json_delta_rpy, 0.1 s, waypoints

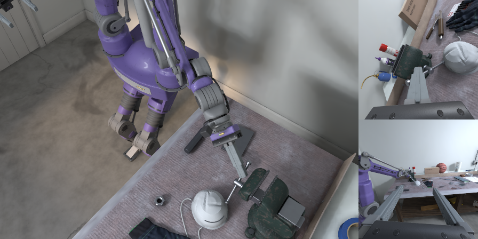R 340 -76 365, 6 99 -11, 99 -8 -14, 80. L 257 714 135, 35 79 -50, 43 -61 -66, 0. Camera 697 838 956, -47 -38 -80, -62 78 -1

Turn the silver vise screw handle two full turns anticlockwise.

{"right": {"position": {"x": 0.0, "y": 0.2, "z": 0.0}}, "left": {"position": {"x": -25.7, "y": 0.1, "z": -16.0}, "rotation": {"roll": -0.6, "pitch": 0.2, "yaw": 0.1}}}
